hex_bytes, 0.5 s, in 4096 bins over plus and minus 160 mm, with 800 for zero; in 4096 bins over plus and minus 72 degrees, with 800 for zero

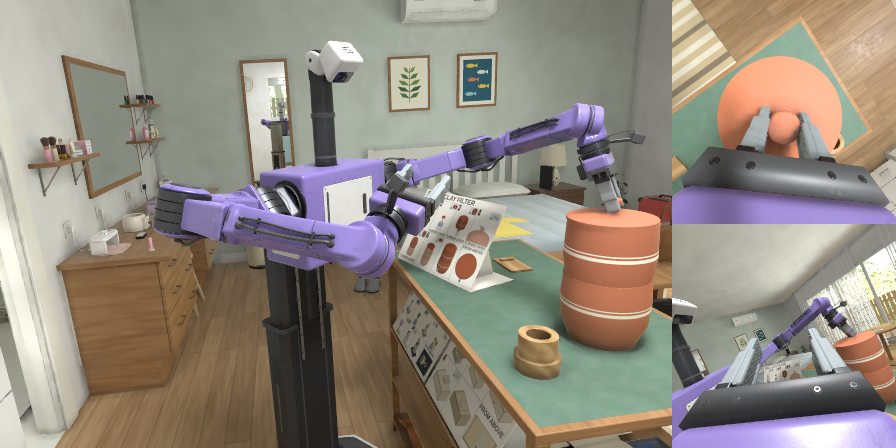R 157 136 828, 60 -40 70, 80 25 -54, 66. L 642 258 1046, 29 93 -23, -61 0 -79, 40. Base. Camera 601, -1 25 97, 100 6 0

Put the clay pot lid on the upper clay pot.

8008008008008008004C18017FD81E8058038044D3800800800
